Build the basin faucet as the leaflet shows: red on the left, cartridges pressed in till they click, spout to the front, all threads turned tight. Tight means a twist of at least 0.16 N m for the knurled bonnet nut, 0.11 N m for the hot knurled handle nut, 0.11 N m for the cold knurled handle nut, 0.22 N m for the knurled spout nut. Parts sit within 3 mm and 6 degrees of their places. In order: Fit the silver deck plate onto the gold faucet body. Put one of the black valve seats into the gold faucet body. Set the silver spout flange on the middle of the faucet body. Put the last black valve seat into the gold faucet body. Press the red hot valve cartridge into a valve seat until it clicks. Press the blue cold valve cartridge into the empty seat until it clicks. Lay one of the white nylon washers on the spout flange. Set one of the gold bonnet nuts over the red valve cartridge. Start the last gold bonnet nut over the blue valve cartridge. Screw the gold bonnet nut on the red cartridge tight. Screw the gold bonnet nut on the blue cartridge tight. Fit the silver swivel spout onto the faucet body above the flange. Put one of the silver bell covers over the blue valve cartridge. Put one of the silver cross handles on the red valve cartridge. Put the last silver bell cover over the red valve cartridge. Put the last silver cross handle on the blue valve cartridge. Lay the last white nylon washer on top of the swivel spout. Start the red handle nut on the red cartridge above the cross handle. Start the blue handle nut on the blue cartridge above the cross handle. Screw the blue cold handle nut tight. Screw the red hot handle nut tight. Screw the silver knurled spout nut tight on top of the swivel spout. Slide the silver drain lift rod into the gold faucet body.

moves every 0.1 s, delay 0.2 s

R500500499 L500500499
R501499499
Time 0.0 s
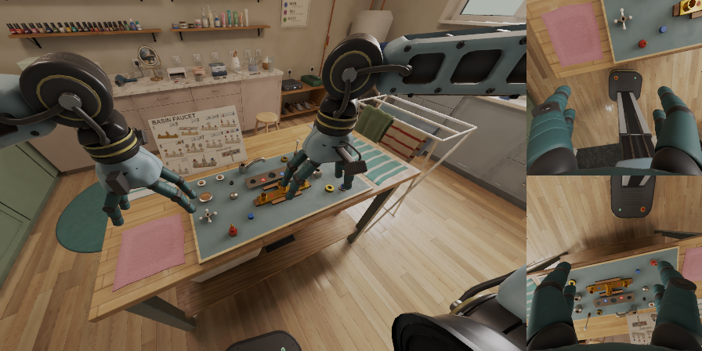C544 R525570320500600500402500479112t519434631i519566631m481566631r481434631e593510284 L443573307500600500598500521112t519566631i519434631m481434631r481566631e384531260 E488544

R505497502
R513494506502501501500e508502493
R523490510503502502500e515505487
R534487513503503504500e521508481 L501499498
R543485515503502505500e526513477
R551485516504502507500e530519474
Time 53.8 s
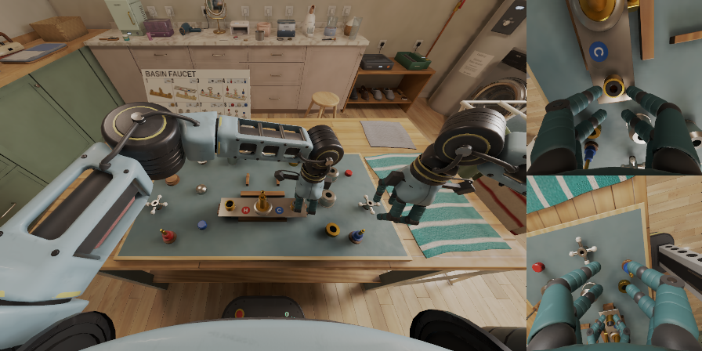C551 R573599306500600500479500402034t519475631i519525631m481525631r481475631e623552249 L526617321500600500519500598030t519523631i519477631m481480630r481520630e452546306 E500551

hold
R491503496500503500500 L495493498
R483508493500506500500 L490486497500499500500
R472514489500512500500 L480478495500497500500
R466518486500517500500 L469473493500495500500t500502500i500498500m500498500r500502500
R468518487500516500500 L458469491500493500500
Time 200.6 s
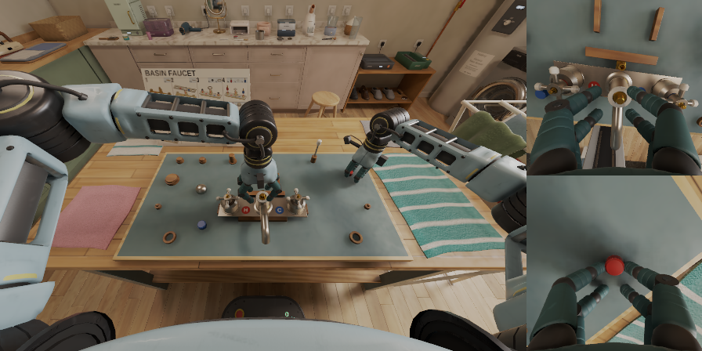C551 R580626355499600500575500566022t519481631i519520631m481517631r481484631e607562283 L492603320500600501599500513032t519524631i519476631m481475631r481524631e420535303 E500551

Rm500482491r500518491 L442486488499474500500
Rt500517493i500475488 L443492488500472501500
Rt500516494 L446496488499471501500
L448498488499471501500
L450499489499471501500e462505465
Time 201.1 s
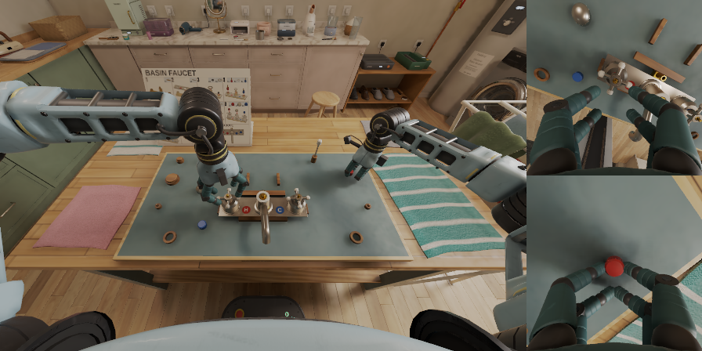C551 R580626355499600500575500566018t519483629i519517630m481506626r481495626e607562283 L468596316501600501587499550036t519526631i519474631m481474631r481526631e396532289 E500551

L450500489499472501500
L449500489499472501500
L448501489499471501500
L445502488500471501500
L443503488500472501500
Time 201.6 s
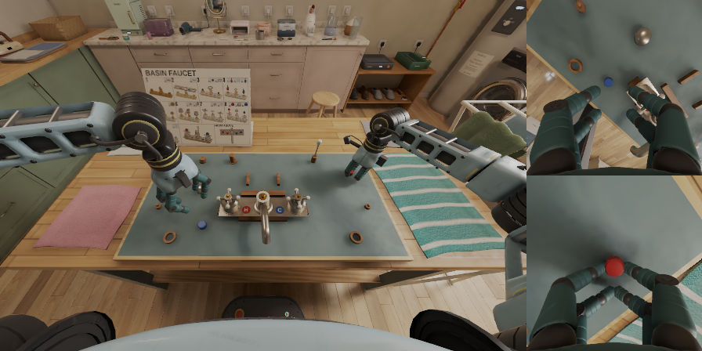C551 R580626355499600500575500566018t519483630i519517630m481506626r481495626e607562283 L449596312501600500562499579036t519526631i519474631m481474631r481526631e383535276 E500551

L444503487499475501500
L448504488499478501500
L459504490499484501500
L470503493499490502500
L481502496500495502500
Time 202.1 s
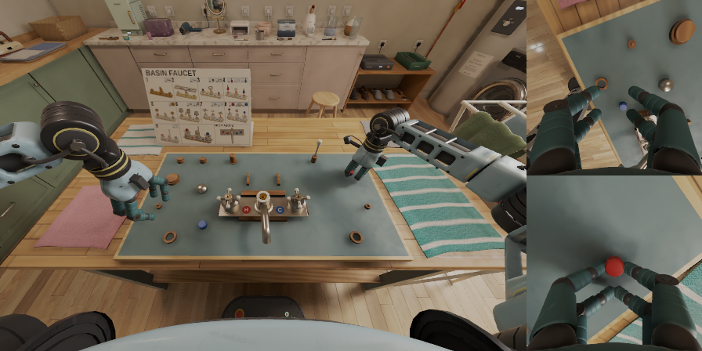C551 R580626355499600500575500566018t519483630i519517630m481506626r481495626e608562284 L426597308501600501528499596036t519526631i519474631m481474631r481526631e371546255 E500551

L489501497
L494501498500499501500
hold
hold
L500499499
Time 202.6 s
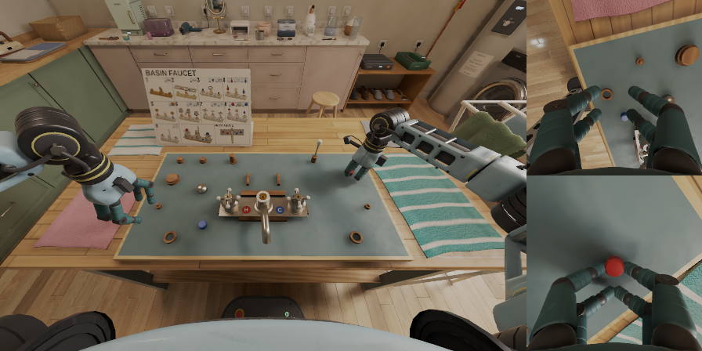C551 R580626355499600500575500566018t519483630i519517630m481506626r481495626e607562284 L419598306500600500522500598036t519526631i519474631m481474631r481526631e370550248 E500551

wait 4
L501500499
hold
hold
hold
R498493498
R494486497500499500500
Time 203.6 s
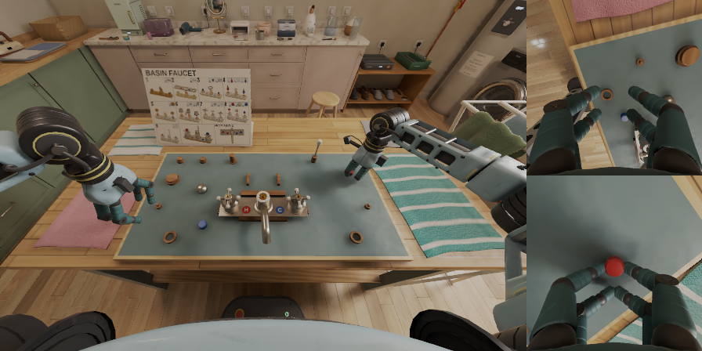C551 R580626355499600500575500566018t519483630i519517630m481506626r481495626e607562284 L419598306500600500522500598036t519526631i519474631m481474631r481526631e370550248 E500551

R483477494500494500500
R472471492500488500500
R459466488500481500500
R451464486500475500500
R445466484500469500500
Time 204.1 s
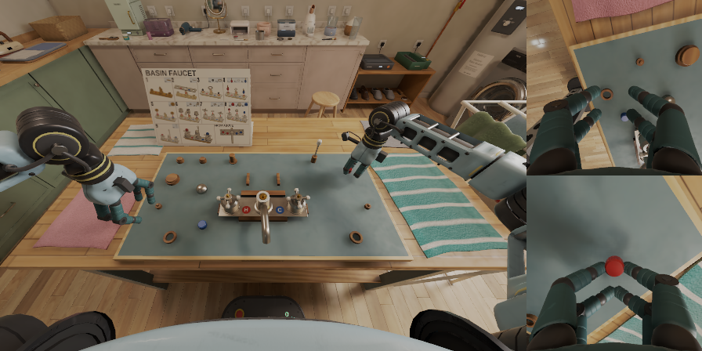C551 R575619354500600500571500571018t519483630i519517630m481506626r481495626e608561284 L419598306500600500522500598036t519526631i519474631m481474631r481526631e370550248 E500551

R440471483500464500500
R437477482499461500500
R435483481499458500500i500474487
R435488481499457500500
R434490481499455501500
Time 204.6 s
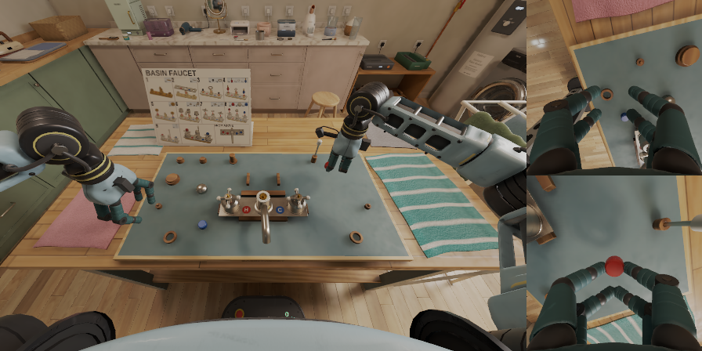C551 R549605347500600501526499596018t519483630i519517630m481506626r481495626e600557292 L419598306500600500522500598036t519526631i519474631m481474631r481526631e370550248 E500551

R434492481499455501500
R434492480500455501500
R435492480500456501500
R435492481500456501500
R435493481500458501500
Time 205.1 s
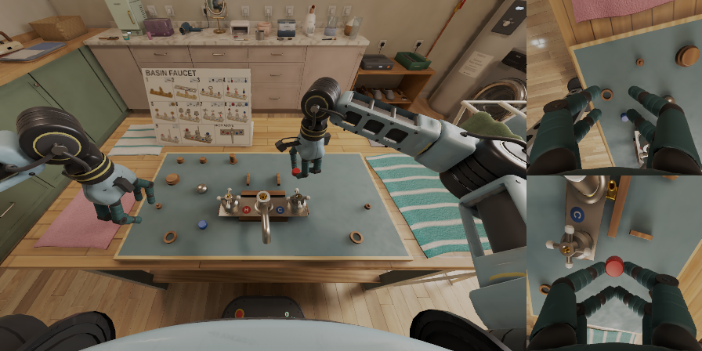C551 R521601339500600500461500592018t519483630i519517630m481506626r481495626e584556302 L419598306500600500522500598036t519526631i519474631m481474631r481526631e370550248 E500551

R434494481500460501500
R434495480500464501500
R435496480500467501500
R440498481500472501500
R448500484500478501500
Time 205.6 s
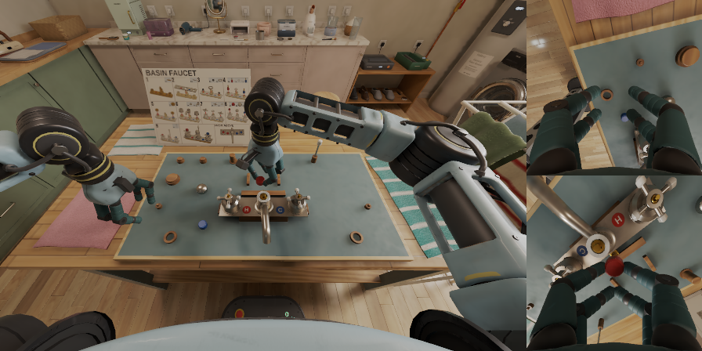C551 R492599331500600499415501553018t519483630i519517630m481506626r481495626e561554308 L419598306500600500522500598036t519526631i519474631m481474631r481526631e370550248 E500551

R462505488501486501500
R477510492501493501500
R490511496 L502499499
R497508498
R501504499
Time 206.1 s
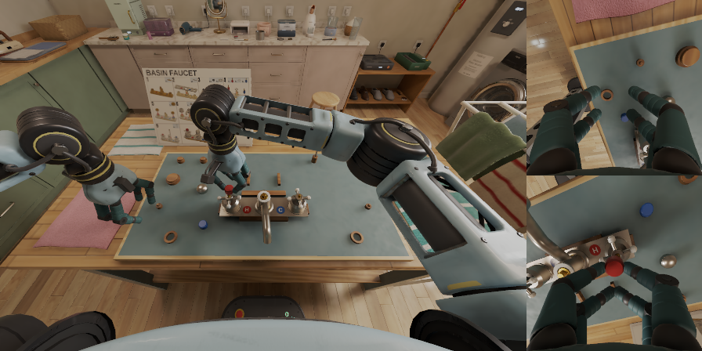C551 R474600326501600499405501530018t519483630i519517630m481506626r481495626e548554308 L419598306500600500522500598036t519526631i519474631m481474631r481526631e370550248 E500551

hold
R501500499
hold
hold
R501501499
R501502499
